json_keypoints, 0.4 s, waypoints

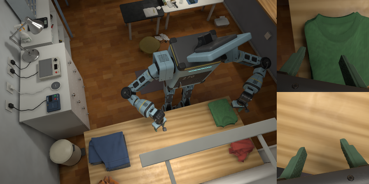R 351 -338 913, 16 8 -98, 43 -90 0, 69. L 361 332 901, 17 -4 -98, -26 -97 -1, 69. Base. Camera 705 -596 2414, -42 10 -90, 24 97 -1
{"right": {"points": [331.7, -347.1, 1031.4, 332.6, -297.5, 913.5, 370.3, -377.6, 913.4]}, "left": {"points": [340.3, 336.4, 1019.3, 349.4, 289.0, 900.9, 372.4, 374.5, 901.5]}, "base": [0.0, 0.0, 0.000]}

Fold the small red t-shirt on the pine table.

{"right": {"points": [331.6, -347.2, 1031.7, 332.4, -297.7, 913.8, 370.2, -377.8, 913.6]}, "left": {"points": [476.5, 299.3, 1062.6, 499.6, 254.4, 945.1, 505.4, 342.7, 945.8]}, "base": [0.1, -0.1, 0.000]}
